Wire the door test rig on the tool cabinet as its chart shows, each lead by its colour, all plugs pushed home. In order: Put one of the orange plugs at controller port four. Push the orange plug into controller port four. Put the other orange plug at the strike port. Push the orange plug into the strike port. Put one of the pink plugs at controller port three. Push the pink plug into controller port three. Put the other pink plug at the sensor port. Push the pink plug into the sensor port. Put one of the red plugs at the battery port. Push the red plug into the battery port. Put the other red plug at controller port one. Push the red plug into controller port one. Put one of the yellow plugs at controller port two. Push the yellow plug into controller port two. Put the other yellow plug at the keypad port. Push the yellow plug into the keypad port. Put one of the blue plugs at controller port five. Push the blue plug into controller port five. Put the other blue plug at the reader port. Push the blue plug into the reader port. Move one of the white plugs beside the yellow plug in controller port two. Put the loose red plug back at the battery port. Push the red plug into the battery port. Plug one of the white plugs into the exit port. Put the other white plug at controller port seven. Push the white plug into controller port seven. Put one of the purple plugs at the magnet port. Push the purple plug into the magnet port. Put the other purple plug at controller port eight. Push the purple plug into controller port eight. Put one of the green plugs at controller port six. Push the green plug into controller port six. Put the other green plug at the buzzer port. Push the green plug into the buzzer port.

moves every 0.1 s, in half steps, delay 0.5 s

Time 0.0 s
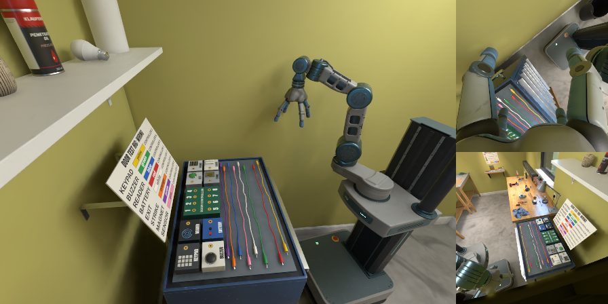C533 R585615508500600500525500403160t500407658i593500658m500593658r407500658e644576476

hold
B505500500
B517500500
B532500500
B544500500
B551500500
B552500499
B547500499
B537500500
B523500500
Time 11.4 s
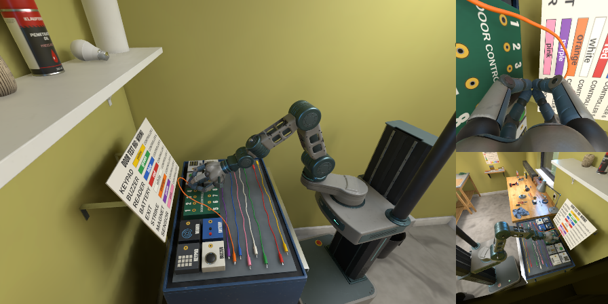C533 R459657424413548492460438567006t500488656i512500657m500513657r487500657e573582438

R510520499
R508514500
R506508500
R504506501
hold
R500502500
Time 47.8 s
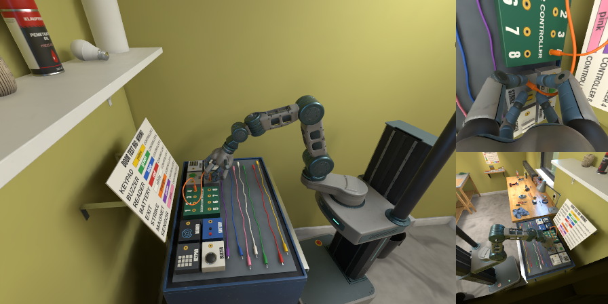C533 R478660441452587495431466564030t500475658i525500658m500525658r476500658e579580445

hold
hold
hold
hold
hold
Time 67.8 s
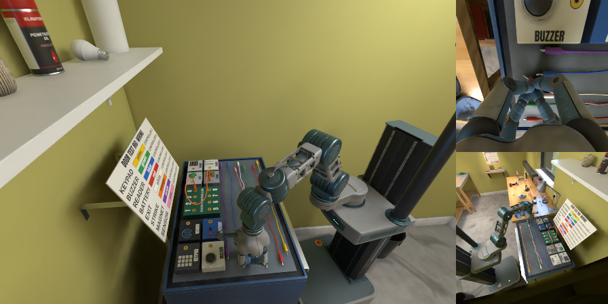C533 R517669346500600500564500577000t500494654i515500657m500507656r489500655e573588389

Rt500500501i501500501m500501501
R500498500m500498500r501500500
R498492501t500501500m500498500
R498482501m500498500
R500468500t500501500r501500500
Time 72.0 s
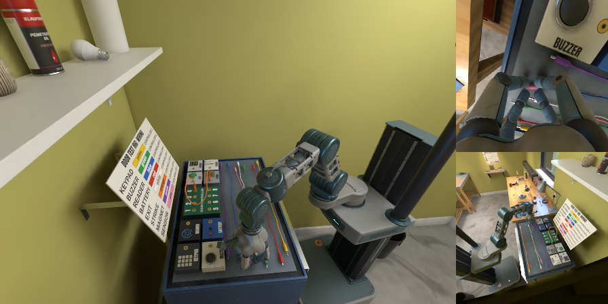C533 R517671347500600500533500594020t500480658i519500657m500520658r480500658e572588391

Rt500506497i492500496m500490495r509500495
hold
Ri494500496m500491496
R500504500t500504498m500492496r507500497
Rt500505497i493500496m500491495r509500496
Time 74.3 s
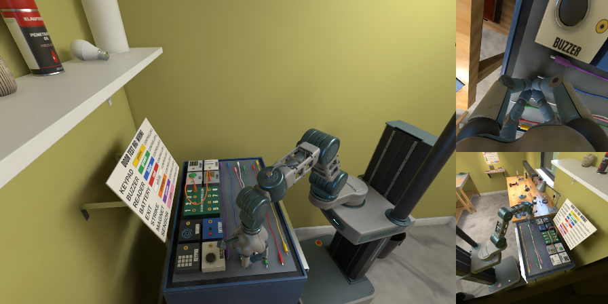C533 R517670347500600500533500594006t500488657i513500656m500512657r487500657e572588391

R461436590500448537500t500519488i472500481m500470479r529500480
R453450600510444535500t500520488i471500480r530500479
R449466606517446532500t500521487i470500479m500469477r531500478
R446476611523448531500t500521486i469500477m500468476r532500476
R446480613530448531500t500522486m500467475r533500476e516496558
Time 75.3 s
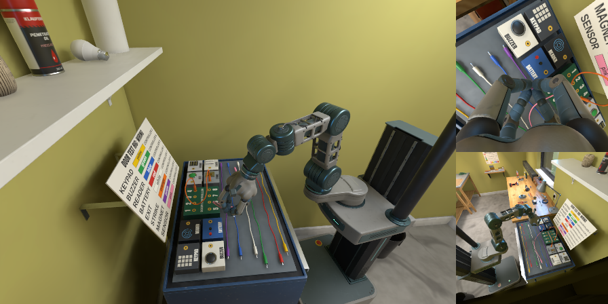C533 R499646381460591489466496594006t500488656i513500656m500512657r487500657e589577418

R399524547512488549500t500526482i463500471m500462469r538500469
R398532535505494548500i463500470m500461468r539500468
R418540525501498541500t500527481i462500469m500460467r540500467
R447542519501498533500
R482542511500500521500
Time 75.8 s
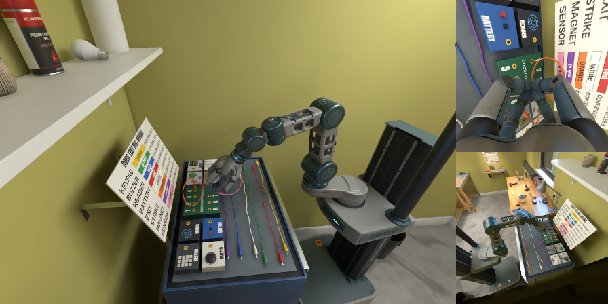C533 R480644406437577492443460571006t500488656i513500656m500512657r487500657e589577430

R505538503
R510528497
R508516498
R504508499
R502502499500498500500
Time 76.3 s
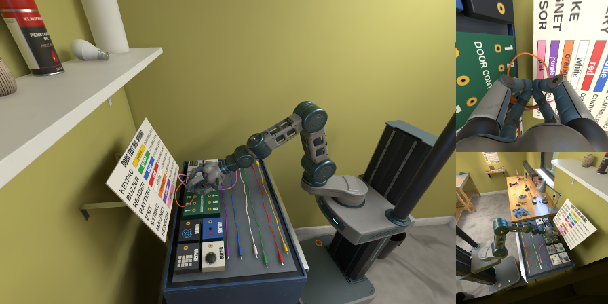C533 R459652414414551492458439567006t500488656i513500656m500512657r487500657e576581431

hold
hold
hold
R494502500
R489506499501502502500
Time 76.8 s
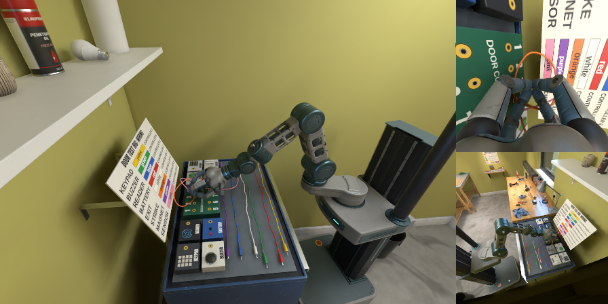C533 R461657414413549492459439567006t500488656i513500656m500512657r487500657e574582430

R489510499
R495510497500500500500
R498508501
R502506501
R507504502
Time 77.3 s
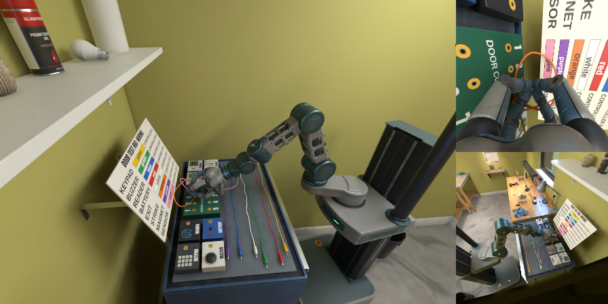C533 R460657414413549492459438567006t500488656i513500656m500512657r487500657e573582431

R513502501
R515500502
R515500500
R513500501
R511500501
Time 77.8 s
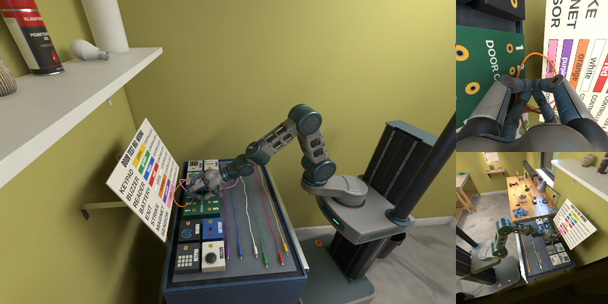C533 R459660414413548492459438567006t500488656i513500656m500512657r487500657e571583430

R506500500
R502498499
R494496500
R489494499
R492496500
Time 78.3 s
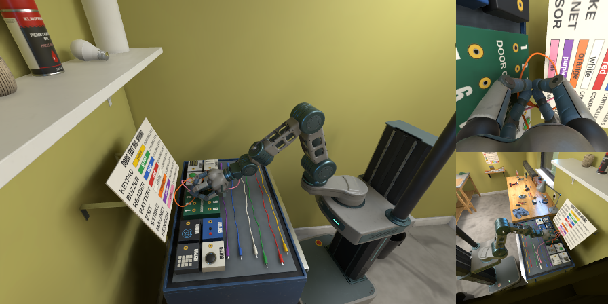C533 R463660414413548492459438567006t500488656i513500656m500512657r487500657e573582430

R496498499
hold
hold
hold
R494500500
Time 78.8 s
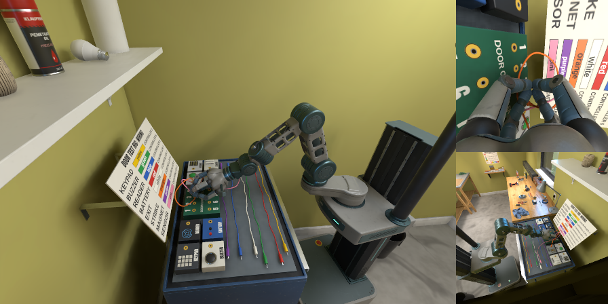C533 R462659414413549492459438567006t500488656i513500656m500512657r487500657e574582430

R487500499
R492502500
R500504500
R506502500
R508502500
R506502500
R504502501
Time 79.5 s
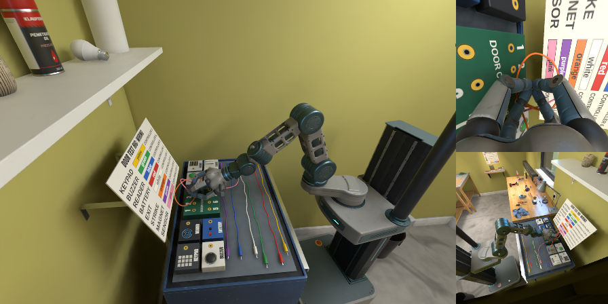C533 R460659414413549492459438567006t500488656i513500656m500512657r487500657e572582430

R504504501
R504506501
hold
hold
hold
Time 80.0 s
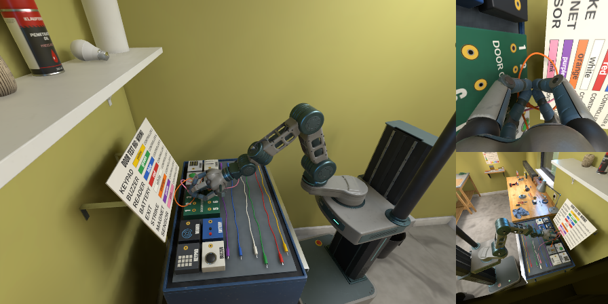C533 R461659414413549492459438567006t500488656i513500656m500512657r487500657e573582430

hold
hold
Rt500509493m500460466r521500486
Rt500491500i475500483m500473482r493500500
Rt500488499
Rt500486500r493500500
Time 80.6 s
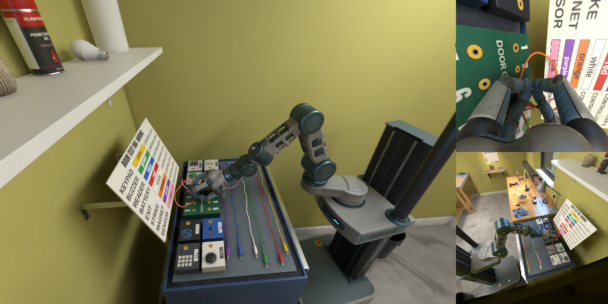C533 R462660414413548492459438567006t500488656i513500656m500512657r487500657e573582430

Rt500496501
Rt500505501r500500501
hold
hold
hold
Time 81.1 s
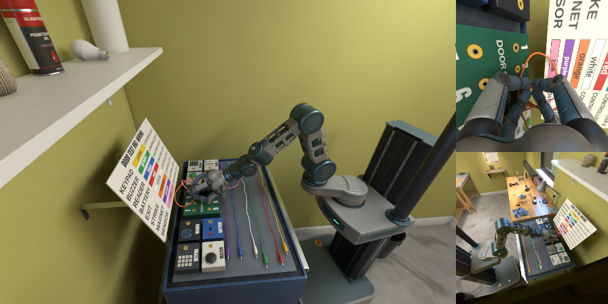C533 R462660414413548492459438567014t500479655i513500656m500513657r483500656e573582430

hold
hold
hold
hold
hold
R504498501
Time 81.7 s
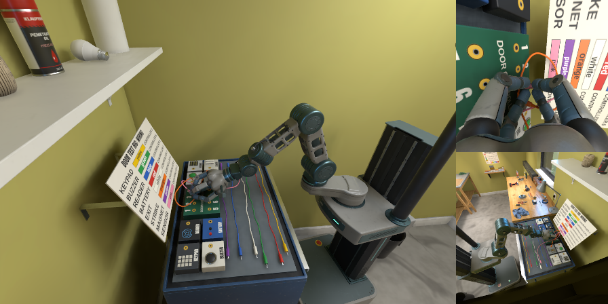C533 R462660414413548492459438567012t500482656i513500656m500512657r482500657e573582430

R507496502499500498500
R511496501501500496500
R513494501501500496500
R515494500501500496500
R515494502499500496500
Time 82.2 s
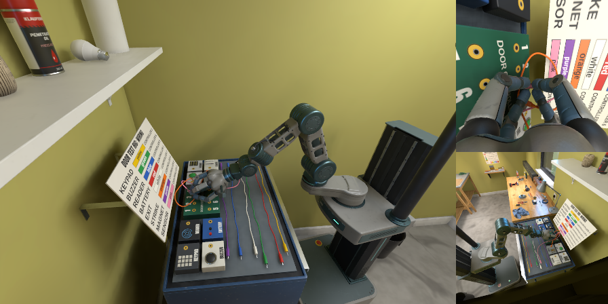C533 R462660414413548492459438567011t500482656i513500656m500512657r482500657e573582430

R513496503499500496500
R509500502
R504500501501500498500
R502500499
hold
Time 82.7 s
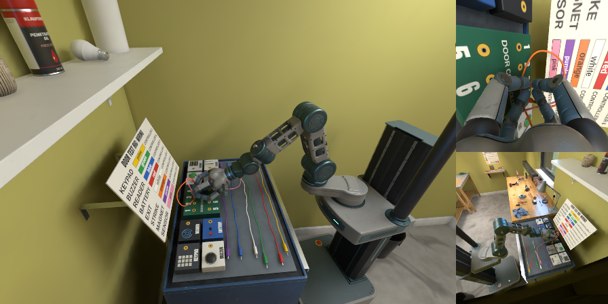C533 R465659414414551492457439567012t500482656i513500656m500513657r482500657e576581431

hold
Rt500508501r507500500
hold
Rt500507501r507500500
hold
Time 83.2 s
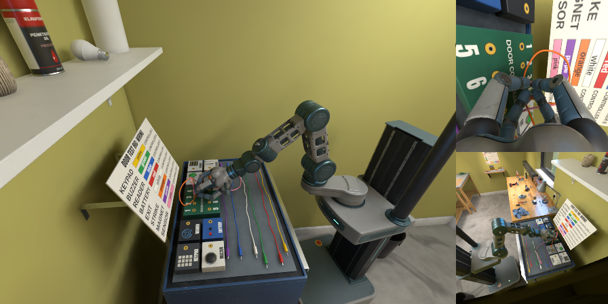C533 R467659415416553492456440567012t500482656i513500656m500513657r482500657e578580431

Ri478500486
Rm500476485
hold
hold
hold
hold
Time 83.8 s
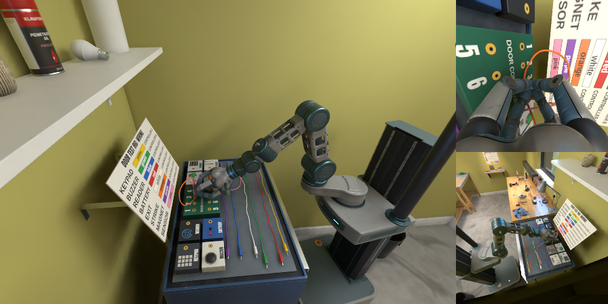C533 R467659415416553492456440567005t500489658i513500656m500513657r488500658e578580431

R500502500
hold
R500504500
R500506500
R500508500
R500508500
R500510500
hold
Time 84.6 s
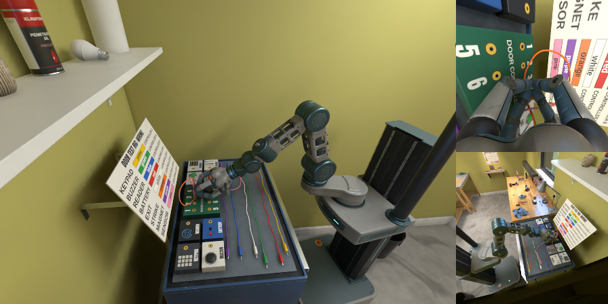C533 R467659415416553492456440567005t500489658i513500656m500513657r488500658e578580431

hold
hold
hold
Rt500488499i511500501m500511500r489500499
R500502500t500487499i515500501m500515500r487500499
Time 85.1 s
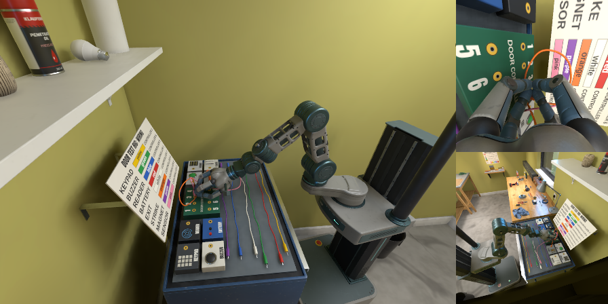C533 R467660415415552492457440567005t500489658i513500656m500513657r488500658e577580431

Ri518500502m500517500
Ri509500502m500509501r493500500
Ri501500500m500501500r496500500
Ri497500500r497500500
Rm500498500r497500500
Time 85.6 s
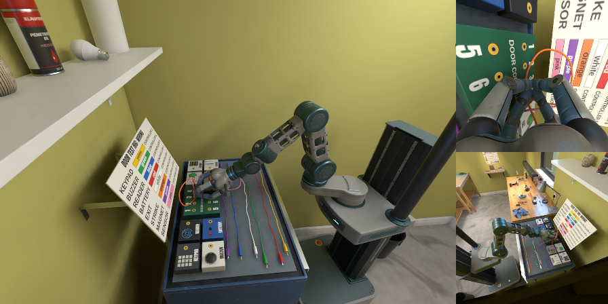C533 R467660415415553492456440567007t500487658i513500656m500513657r487500658e577580431

hold
R501496502
R502492501r498500501
R500488500499500496500
R498490499501500487500r500500501
R492492500502500477500r501500500
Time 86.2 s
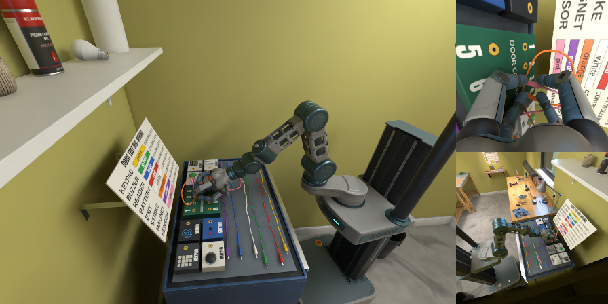C533 R467661415416553492456440567031t500476657i525500658m500525657r475500657e577580431

R487492499502500464500r502500500
R483494499504500455500
R479498498504500449500
R479502498503500451500
R483506499503500460500
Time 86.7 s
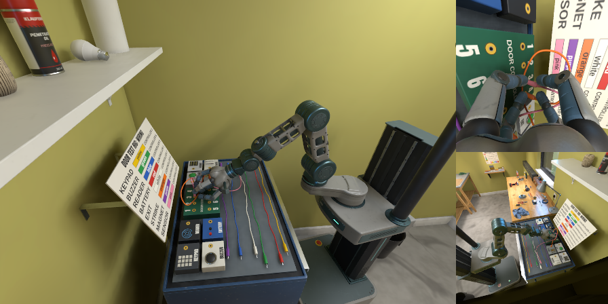C533 R467659415419558492452443567030t500476657i525500658m500525657r474500658e578580431

R490506501503500472500m500500501
hold
hold
hold
hold
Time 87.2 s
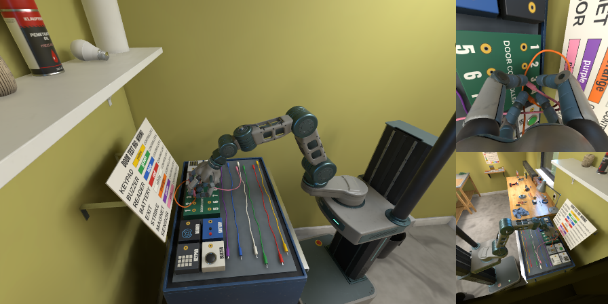C533 R463659414449586495433464565030t500476657i525500658m500524657r475500658e567584429

hold
hold
Rm500501500
hold
hold
hold
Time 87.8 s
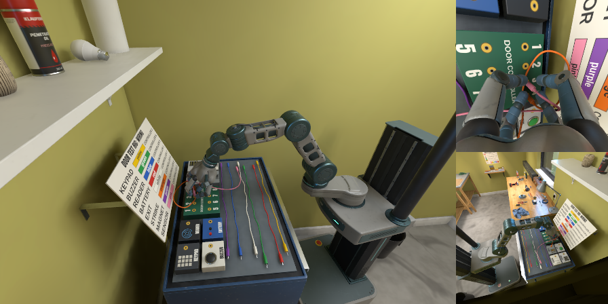C533 R463659414456590496430469565030t500476657i525500658m500524658r475500658e561588427

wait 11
Rm500500499
hold
hold
hold
Rm500500501
hold
hold
hold
hold
Rm500501500
hold
hold
hold
hold
hold
hold
hold
hold
hold
hold
Rm500500501
hold
hold
hold
hold
Rm500500499
hold
hold
hold
hold
hold
hold
hold
Rm500499500
hold
hold
hold
hold
Rm500500501
hold
hold
hold
hold
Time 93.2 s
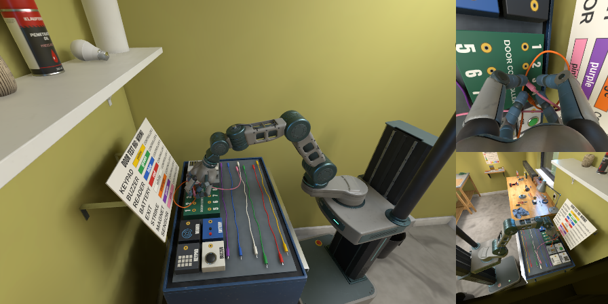C533 R463659414456590496430469565030t500476657i525500658m500524658r475500658e561588427

Rm500501500
Rm500501499
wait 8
Rm500500501
hold
hold
hold
Rm500501500
Rt500505500i495500500m500495500r505500500
hold
Rt500505500i495500500m500494500r505500500
Rt500505500i495500500m500494500r505500500
Rt500505500i495500500m500494500r505500500
Rt500505500i495500500m500494500r505500500
Rt500505500i495500500m500494500r505500500
Rt500505500i494500500m500494500r505500500
Rt500500499i499500500m500499500r505500500
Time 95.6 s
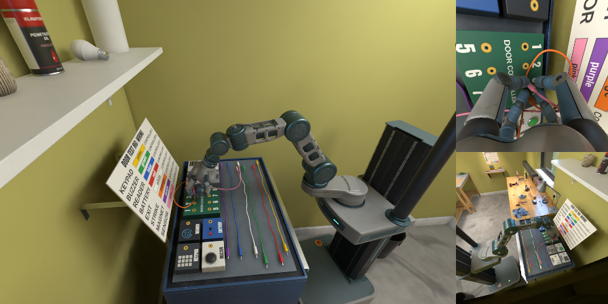C533 R462659414456590496430469565020t500481657i520500658m500519658r480500658e561588427

Rt500502499i497500499m500496498r502500499
Rt500513493i481500489m500480488r517500490
Rt500523487i466500478m500465477r531500478
Rt500523486i466500476m500465476r532500477
Rt500523485i466500475m500465474r533500476
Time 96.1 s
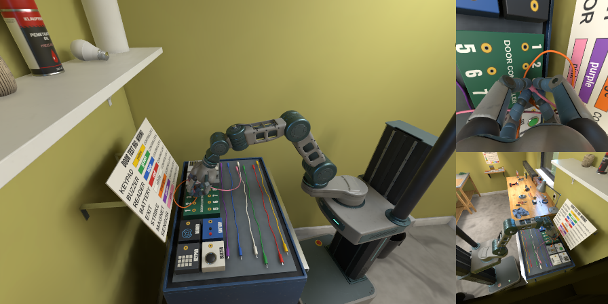C533 R463659414456590496430469565009t500486658i515500659m500514659r487500658e561588427

Rt500526483i463500471m500462470r536500472
Rt500528481i459500467m500458466r539500468
Rt500529480i458500465m500457463r540500466
hold
hold
R498504499
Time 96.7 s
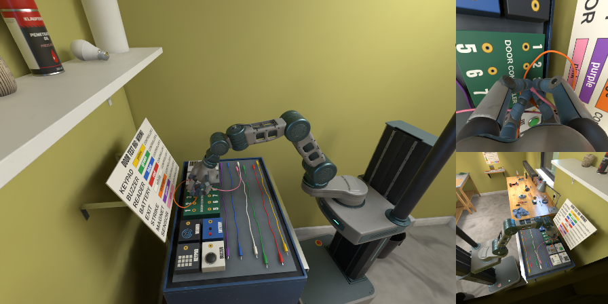C533 R463660414456590496430469565005t500488657i513500658m500512658r489500657e561588427

R496508499
R496514501
R496518501
R496520499
R496524499
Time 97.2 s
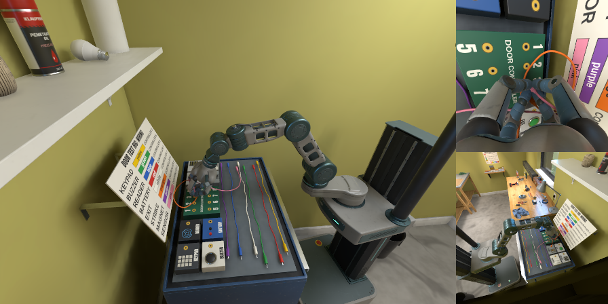C533 R463660414457590496430469565004t500489657i512500658m500512658r489500657e561588427

R496528499
R494528500
R496502499
hold
hold
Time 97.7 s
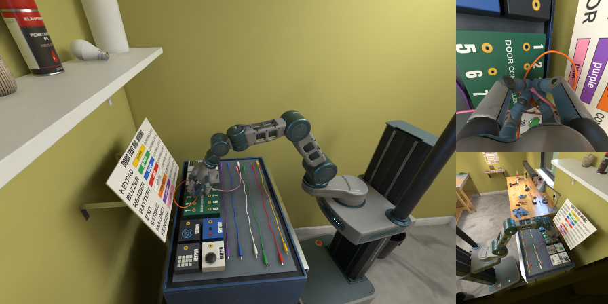C533 R463660414456590496430469565004t500489657i513500658m500512658r489500657e561588428

hold
hold
hold
R498500501500500500500
hold
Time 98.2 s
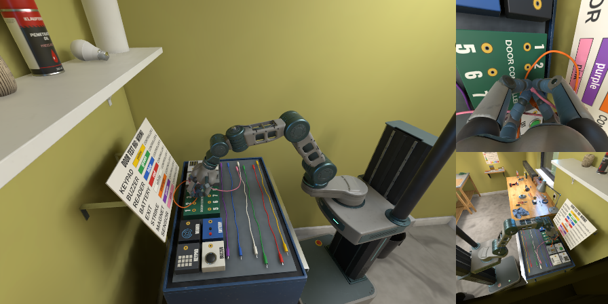C533 R463661414457590496430469565004t500489657i513500658m500512658r489500657e561589427

hold
hold
R500500500500500500500
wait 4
Rt500525483i463500470m500462469r535500472
Rt500511492i480500486m500479485r518500487
Rt500496499i500500497m500501497r498500498
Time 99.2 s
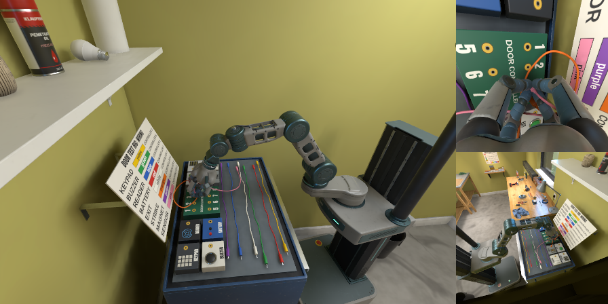C533 R463661414457590496430470565004t500489657i513500658m500512658r489500657e561589427

Rt500492501i507500500m500508500r491500501
Rt500492502i507500501m500509500r490500502
Rt500493502i507500501m500508501r491500502
Rt500498501i503500501m500506501r496500501
Ri501500500m500505501r499500500
Rt500501500i499500500r501500500
hold
Rm500502500r501500500
R498498501m500501500
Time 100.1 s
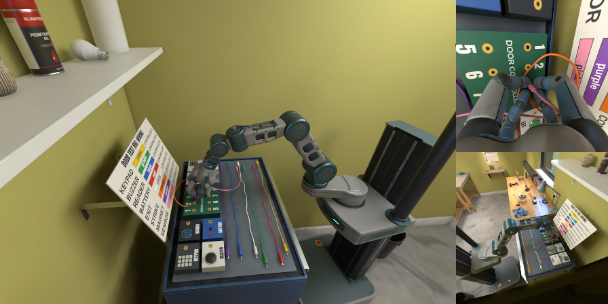C533 R463661414457590496430469565020t500480658i520500658m500519657r480500657e561589427

R504486501
R513470503m500500501
R531456506502494499500
R547448512506488498500m500499501
R569450522512476492500m500498500
R586456534519462486500
R591470549524448483500
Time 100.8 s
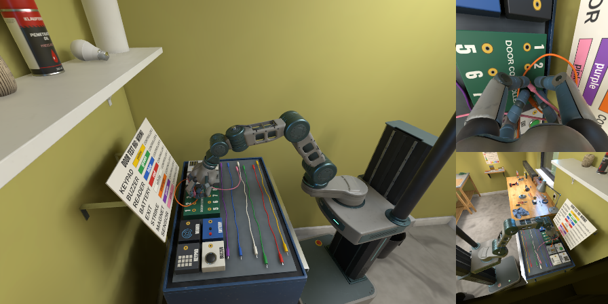C533 R463660414457590496430469565022t500480658i520500658m500522657r480500658e561588427

R586482563527436484500
R572494579529426486500
R556506596532418487500
R543516608532412487500
R536520613532410487500
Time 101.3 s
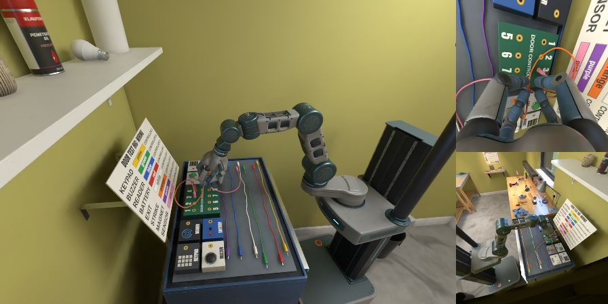C533 R477648419461592497419467549021t500480658i520500658m500520658r480500658e574581431

R534524613526412482500
R532530607520416476500
R524540593510430470500
R516546572502448468500
R511542545499470475500
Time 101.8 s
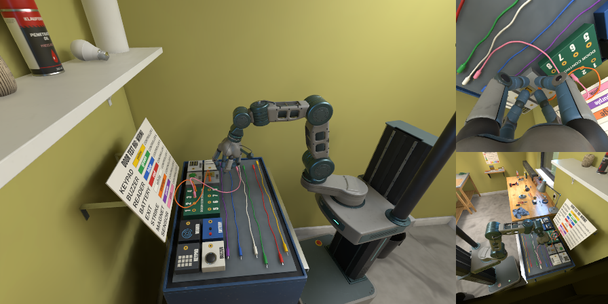C533 R495647442472596500407473477021t500480658i520500658m500520658r480500658e585578442

R506528521500486485500
R504514505
hold
hold
hold
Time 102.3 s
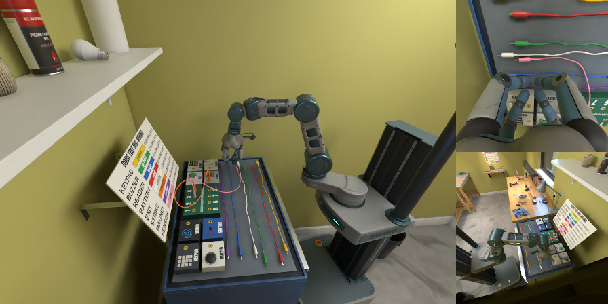C533 R502656468493600500440496420021t500480658i520500658m500520658r480500658e577582454

hold
R509510502500502500500
R518520503499504498500
R526530505499506498500
R529536506500506500500
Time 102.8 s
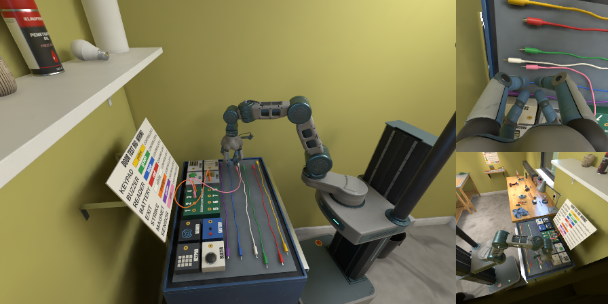C533 R503660470500600500445500416021t500480658i520500658m500520658r480500658e573584456

R520534505
R511526503500502500500
R504518499
R502512499
R502506501
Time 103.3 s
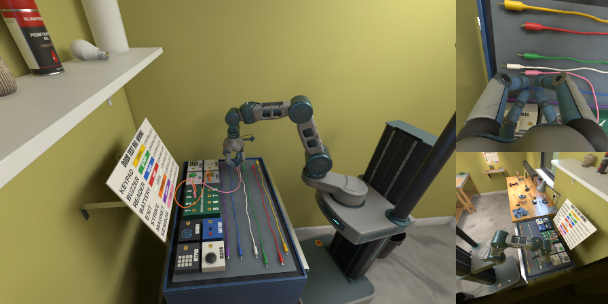C533 R506664471500600500443500418021t500480658i520500658m500520658r480500658e575583456

R504504501
hold
hold
hold
hold
